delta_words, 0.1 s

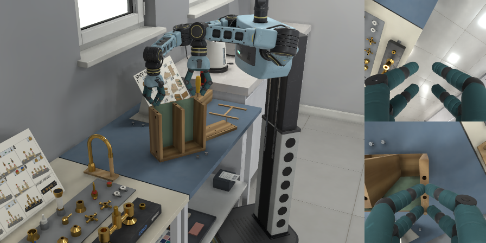R -126 762 1799, 0 100 1, -88 1 -47, 0, tips 19 -7 130, 19 7 130, -19 10 132, -19 -10 132. L 57 598 1514, -2 98 -19, 100 3 4, 18, tips 19 17 131, 19 -17 131, -19 -17 131, -19 17 131. Base. Camera 1869, 0 43 90, 100 0 0

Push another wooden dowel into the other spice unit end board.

R down 2 near 1 tipaway 0t500502499i500497498m500493497r500506497 L near 1 close 1t500499500m500500500r500500500 B500500500
